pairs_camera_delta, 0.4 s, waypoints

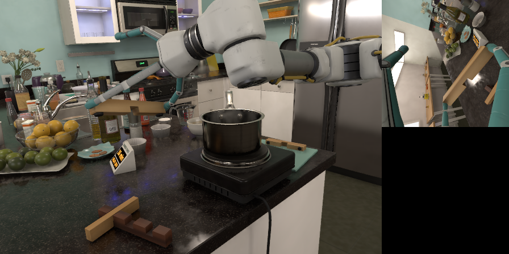R -147 -98 612, -75 23 62, 20 97 -12, 175, tips 0 -108 192, 100 58 189, -99 57 190. Base. Camera 371, -5 -96 -28

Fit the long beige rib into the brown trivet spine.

position x=+6 y=+103 z=-44 rotation rx=+15.2 ry=-5.0 rz=+6.5 thumb thumb_x=+0 thumb_y=-1 thumb_z=+1 index index_x=-55 index_y=-8 index_z=+14 middle middle_x=+53 middle_y=-7 middle_z=+13 | base forward=+0 left=+0 turn_left=+0.0
